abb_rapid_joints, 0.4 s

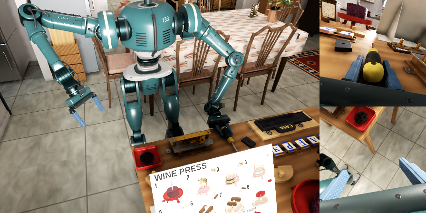R joints 6 110 -42 127 -73 22 -33, 339 -351 177, 36 37 -86, 71 -71 -1, 110. L joints 41 45 -112 81 -66 -74 -32, 475 279 11, 100 -6 -4, -6 -100 1, 41. Torso joints 439. Base. Camera 1154 -261 816, -76 21 -61, 28 96 -1
T_ROB_R: MoveAbsJ [6.4,109.7,-41.9,126.9,-72.5,22.3,-33.0], vmax, fine, tool0;
T_ROB_R: g_MoveTo 110.0;
T_ROB_L: MoveAbsJ [40.7,45.4,-112.1,81.1,-65.6,-73.5,-32.2], vmax, fine, tool0;
T_ROB_L: g_MoveTo 41.4;
Set_torso [439.0];
Set_base [0.0,0.0,0.0];

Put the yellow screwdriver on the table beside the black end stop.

T_ROB_R: MoveAbsJ [6.4,109.8,-41.9,127.0,-72.5,22.2,-33.0], vmax, fine, tool0;
T_ROB_L: MoveAbsJ [40.0,46.6,-112.2,83.4,-66.2,-74.8,-33.0], vmax, fine, tool0;
T_ROB_L: g_MoveTo 46.6;
Set_base [0.1,-0.1,0.0];
